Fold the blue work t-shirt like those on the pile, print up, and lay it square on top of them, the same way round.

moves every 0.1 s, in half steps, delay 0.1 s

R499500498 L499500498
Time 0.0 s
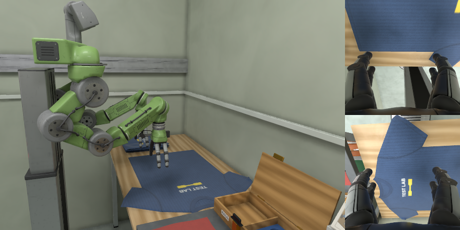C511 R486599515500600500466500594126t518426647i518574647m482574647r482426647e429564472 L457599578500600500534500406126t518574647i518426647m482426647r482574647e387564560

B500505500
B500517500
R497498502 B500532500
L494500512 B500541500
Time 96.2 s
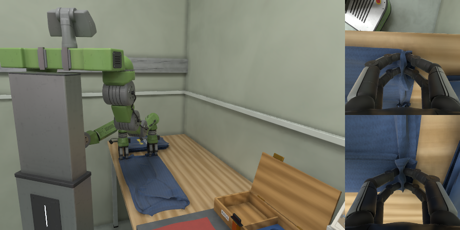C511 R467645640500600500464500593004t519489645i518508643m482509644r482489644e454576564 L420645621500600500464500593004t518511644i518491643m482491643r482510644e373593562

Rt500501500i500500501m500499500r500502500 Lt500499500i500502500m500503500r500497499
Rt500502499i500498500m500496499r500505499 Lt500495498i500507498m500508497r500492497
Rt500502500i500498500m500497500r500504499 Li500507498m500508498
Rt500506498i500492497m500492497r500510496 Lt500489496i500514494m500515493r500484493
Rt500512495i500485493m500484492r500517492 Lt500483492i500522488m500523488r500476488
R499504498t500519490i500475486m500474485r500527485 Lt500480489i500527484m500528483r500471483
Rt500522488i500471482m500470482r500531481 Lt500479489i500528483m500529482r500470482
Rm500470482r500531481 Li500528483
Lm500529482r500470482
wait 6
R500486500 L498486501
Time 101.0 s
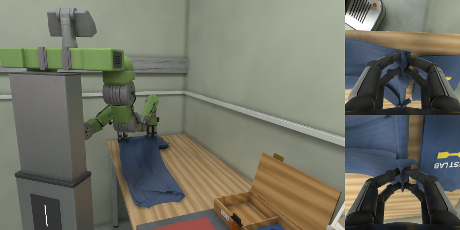C511 R465612644496600509464490593001t519490645i518507644m482508644r482491644e454568564 L418612626497600509464490593001t518510645i518493644m482492644r482510645e376581565

R494450512512500503500 L494450512511500505500
R493452510512500503500 L493452510511500505500
R493452510511500505500 L494452509512500503500
R494454509512500506500m500469481 L494454509514500505500
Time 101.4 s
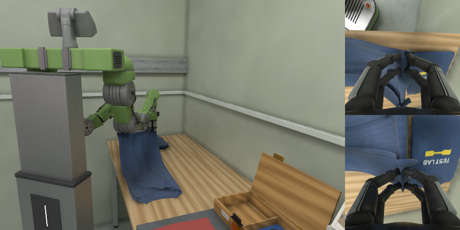C511 R464602647494598517465482592001t519490645i518507644m482509644r482491644e454566565 L417602629493598517465482592001t518510645i518493644m482493644r482510645e377575565

R494454509512500506500 L494456512512500506500t500478488
R494456509511500505500 L494456512511500505500
R494456512512500503500 L495456511511500505500
R494458512512500503500 L494458509514500505500
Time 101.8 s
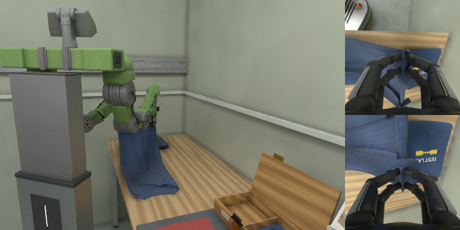C511 R462592650490596525465473590001t519490645i518507644m482509644r482491644e455564565 L416593632490596525465473590001t518510645i518493644m482493644r482510645e378570565

R494458509512500503500 L493458510514500505500
R494458509511500505500 L493458510511500505500r500468481
R494460509511500505500t500521488 L494458509511500505500
R495460511512500506500 L494460509512500503500
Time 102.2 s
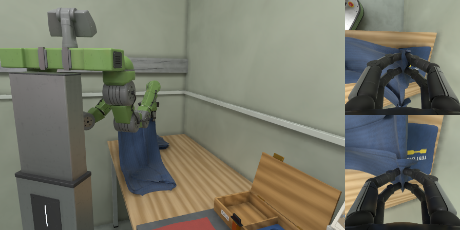C511 R461584653488594533466465587001t519490645i518507644m482509645r482491644e456563566 L415584634487594533466465587001t518510645i518493644m482493644r482510645e379566565

R494460509514500505500 L494462509512500503500
R494462509512500503500 L494462509511500505500
R494464509512500503500 L493462510512500506500
R494462509511500505500 L493464510514500505500
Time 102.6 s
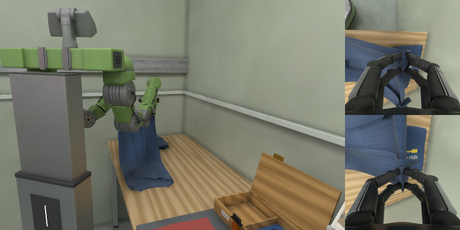C511 R460576655485590540468457584001t519491645i518508644m482509645r482491644e457562566 L414576637485590540468457584001t518510645i518493644m482493644r482510645e380564565

R494466509511500505500 L494468509512500503500r500468480
R495478506 L496480505507500502500
R497492500504500502500 L497490500
hold
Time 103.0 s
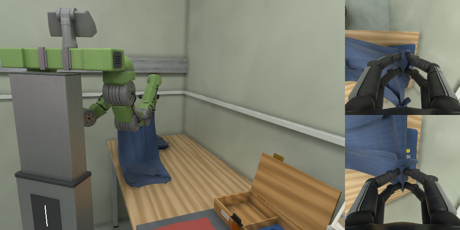C511 R460570658482587546469450581001t519491645i518508644m482509645r482492644e457561567 L413570639482587547469450581001t518511645i518493643m482493644r482510645e382562566

hold
hold
hold
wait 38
R505498479 L505500479
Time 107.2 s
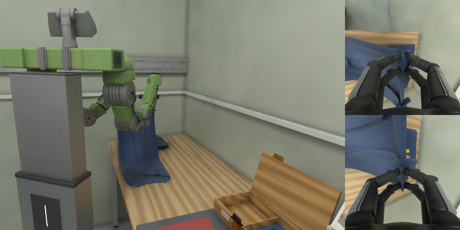C511 R460570658482586547469450581001t519491645i518508644m482509645r482492644e457561567 L413570639482587547469450581001t518511645i518493643m482493644r482510645e382562566

R511500460502500499500e503510490 L512500459503500500500e496496474
R514500448503500500500 L514502448
R514502445 L514502445
R514506448 L514506448501500502500
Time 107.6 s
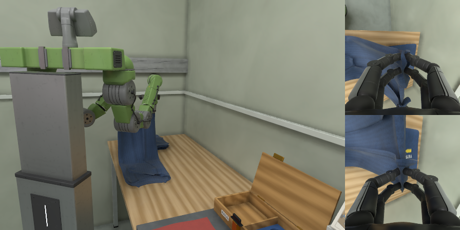C511 R462570652482586548469449580001t519491645i518508644m482509645r482492644e458564563 L415570633482586548469449580001t518511645i518493643m482493644r482510645e381562561

R516506451501500502500 L515506452
R515508452 L513508453501500502500
R513510451 L515510452
R515508449502498499500 L515510449503500500500
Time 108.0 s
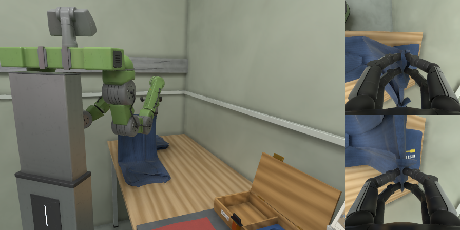C511 R465572641481585549470448580001t519491644i518508644m482509645r482492644e459569556 L419572623481585549469448580001t518511645i518493643m482493644r482510645e379562555

R515508449 L517510448
R516512451497500500500 L517512448497500500500
R516518451494500499500 L516516451493500498500
R517524453492500499500 L515522452490500497500
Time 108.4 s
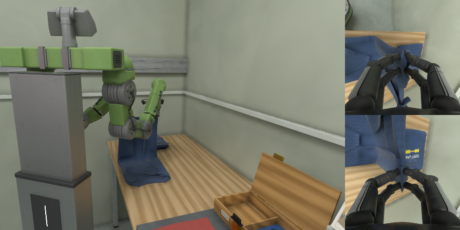C511 R469574631481585549469447579001t519491644i518508644m482509645r482492644e460573548 L422574613481585549470447579001t518511645i518493643m482493644r482510645e378562549

R516528451490500497500 L515530452490500497500
R516534451490500497500 L516534451492500496500
R515538449492500496500 L516538451493500498500
R516542451492500496500 L515542449493500498500
